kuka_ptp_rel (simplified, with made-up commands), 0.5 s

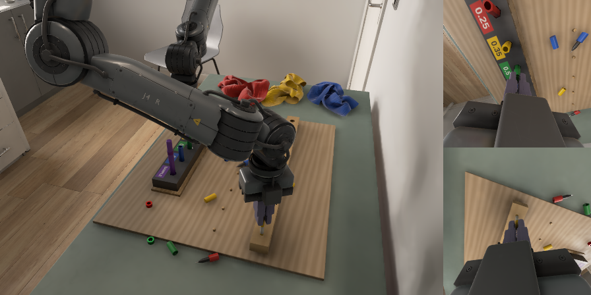R joints -9 16 -8 84 -40 -67 108, 327 -263 891, 0 0 -100, -87 -50 0, 7. L joints -1 18 -85 93 -2 -75 148, 61 -19 904, 0 -1 -100, 87 -50 0, 7. Torso joints 726. Base. Camera 397 -755 1426, -25 77 -59, 95 30 -1

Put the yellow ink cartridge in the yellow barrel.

R: PTP_REL {A1 -3.13, A2 -6.26, A3 9.98, A4 9.77, A5 -10.57, A6 -9.51, A7 1.41}
R: GRIP(0.0)
L: PTP_REL {A1 0.02, A2 0.23, A3 -0.06, A4 0.59, A5 -0.20, A6 -0.37, A7 0.25}
L: GRIP(20.6)
SET_torso({t1 0.8})
